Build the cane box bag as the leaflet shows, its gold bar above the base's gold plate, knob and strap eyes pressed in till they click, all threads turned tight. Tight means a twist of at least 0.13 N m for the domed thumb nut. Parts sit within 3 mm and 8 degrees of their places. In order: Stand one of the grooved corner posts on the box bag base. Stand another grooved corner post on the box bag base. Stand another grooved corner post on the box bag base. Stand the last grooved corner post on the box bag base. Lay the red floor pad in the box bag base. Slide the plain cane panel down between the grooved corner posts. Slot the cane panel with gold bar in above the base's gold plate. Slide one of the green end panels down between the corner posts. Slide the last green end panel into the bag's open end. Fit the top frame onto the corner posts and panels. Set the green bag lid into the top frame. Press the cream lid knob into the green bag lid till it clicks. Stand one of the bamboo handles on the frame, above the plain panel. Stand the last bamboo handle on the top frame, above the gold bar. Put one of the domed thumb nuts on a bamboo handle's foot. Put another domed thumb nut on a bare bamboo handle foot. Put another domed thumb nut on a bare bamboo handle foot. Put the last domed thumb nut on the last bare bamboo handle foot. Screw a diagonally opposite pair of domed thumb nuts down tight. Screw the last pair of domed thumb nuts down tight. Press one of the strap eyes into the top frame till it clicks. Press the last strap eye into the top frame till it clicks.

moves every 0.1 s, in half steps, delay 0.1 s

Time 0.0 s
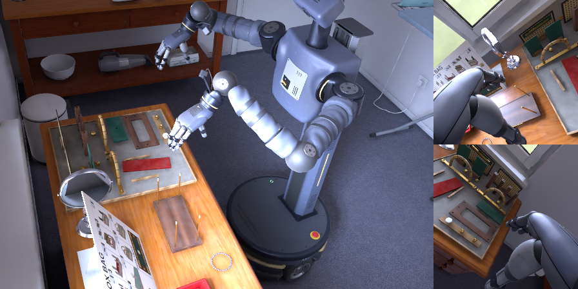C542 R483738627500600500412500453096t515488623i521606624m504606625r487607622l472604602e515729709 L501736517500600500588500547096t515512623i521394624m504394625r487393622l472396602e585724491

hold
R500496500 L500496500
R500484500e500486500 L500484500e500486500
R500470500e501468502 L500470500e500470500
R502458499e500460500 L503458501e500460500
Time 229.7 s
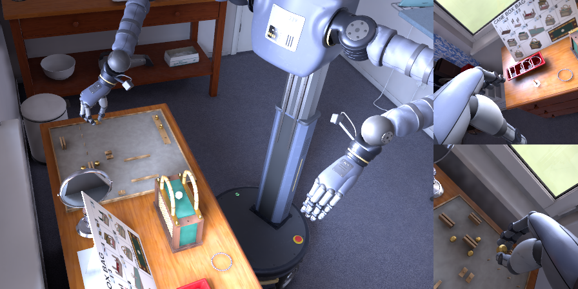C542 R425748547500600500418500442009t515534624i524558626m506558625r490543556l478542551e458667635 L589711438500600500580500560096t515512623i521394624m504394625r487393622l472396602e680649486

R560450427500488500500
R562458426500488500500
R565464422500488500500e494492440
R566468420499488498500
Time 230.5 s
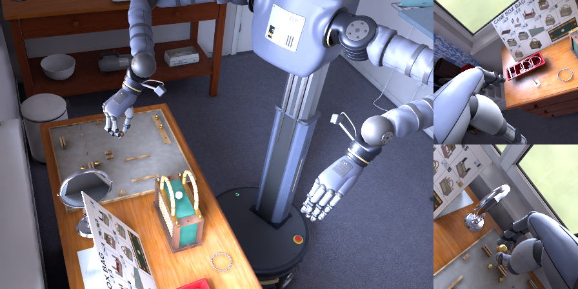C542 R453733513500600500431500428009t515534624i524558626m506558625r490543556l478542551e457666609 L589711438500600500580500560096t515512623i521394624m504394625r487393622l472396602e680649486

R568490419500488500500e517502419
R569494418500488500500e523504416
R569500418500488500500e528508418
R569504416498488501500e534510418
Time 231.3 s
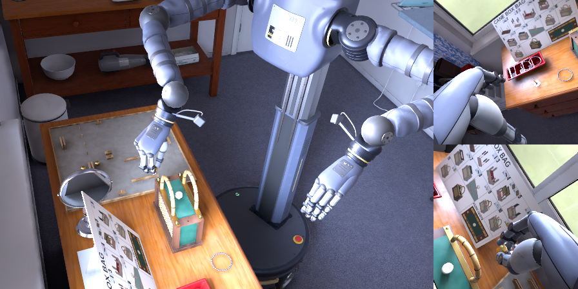C542 R482736477500600501444501417009t515534624i524558626m506558625r490543556l478542551e472670573 L589711438500600500580500560096t515512623i521394624m504394625r487393622l472396602e680649486

R559548429498490501500
R551562437498492501500e570532440
R540578452498494501500
R527582467498494501500
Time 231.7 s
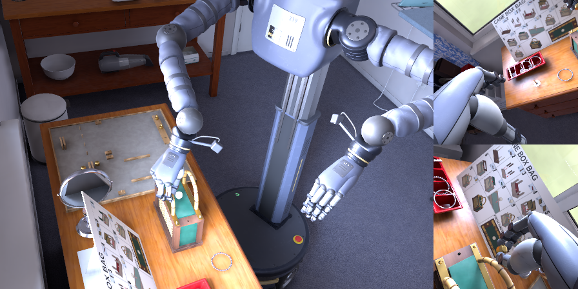C542 R494749463500600500450501414009t515534624i524558626m506558625r490543556l478542551e488678560 L589711438500600500580500560096t515512623i521394624m504394625r487393622l472396602e680649486

R514572483e552552484
R506552493e535540496
R500528500
hold
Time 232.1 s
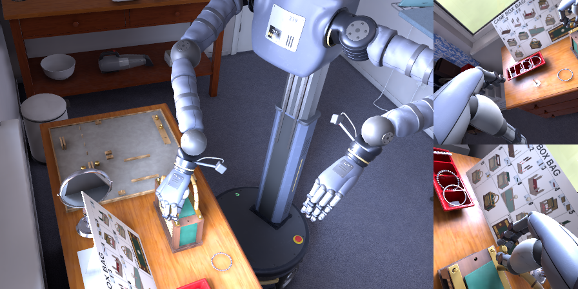C542 R496761460500600500451500413009t515534624i524558626m506558625r490543556l478542551e496686557 L589711438500600500580500560096t515512623i521394624m504394625r487393622l472396602e680649486

hold
hold
R504508498
R507514495
R507510495
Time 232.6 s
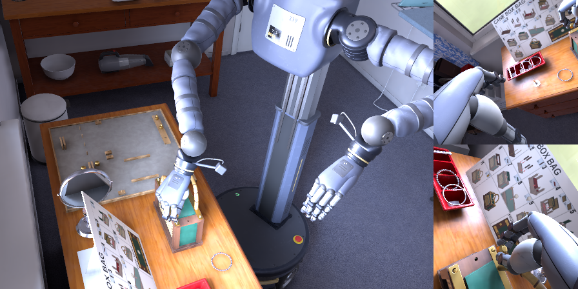C542 R497762460500600500451500413009t515534624i524558626m506558625r490543556l478542551e498687557 L589711438500600500580500560096t515512623i521394624m504394625r487393622l472396602e680649486

R504506498
R502504499
hold
R500502500
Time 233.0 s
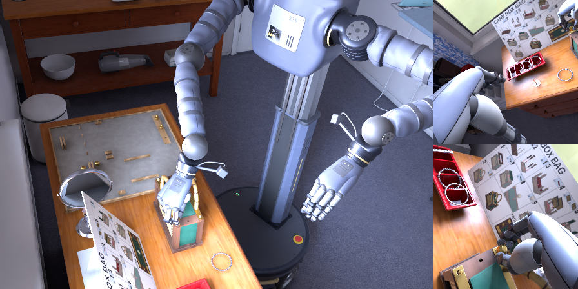C542 R497763459500600500451500413009t515534624i524558626m506558625r490543556l478542551e499687556 L589711438500600500580500560096t515512623i521394624m504394625r487393622l472396602e680649486

R501504502
R503504501
R500504500
R500506500
